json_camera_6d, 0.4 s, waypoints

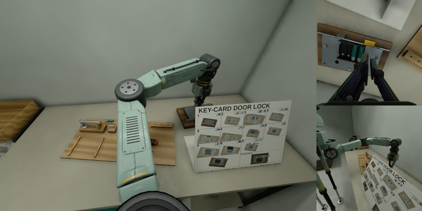R 218 2 694, 0 75 67, -90 29 -32, 4. Base. Camera 1355, 0 -75 -66
{"arm": {"position": [0.218, 0.002, 0.694], "rotation": [0.429, 0.601, -0.674, -0.903, 0.287, -0.319], "gripper": 0.004}, "base": [0.000, 0.000, 0.000]}

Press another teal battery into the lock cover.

{"arm": {"position": [0.129, 0.034, 0.677], "rotation": [0.842, 0.356, -0.406, -0.540, 0.559, -0.629], "gripper": 0.028}, "base": [0.000, 0.000, 0.000]}
